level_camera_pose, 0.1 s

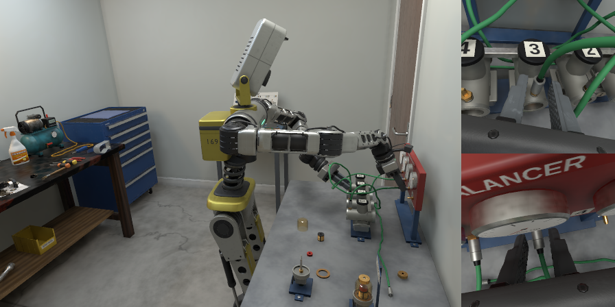R 605 556 1109, 48 86 -16, -32 0 -95, 26. L 451 604 1248, 70 51 -50, -58 0 -81, 26. Base. Camera 725, -2 32 95, 100 7 0
R651639527548586484468500405026 L613651562570551450442500419026 B500500500

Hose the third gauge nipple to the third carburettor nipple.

R649636528547587483467500406026 L612648563
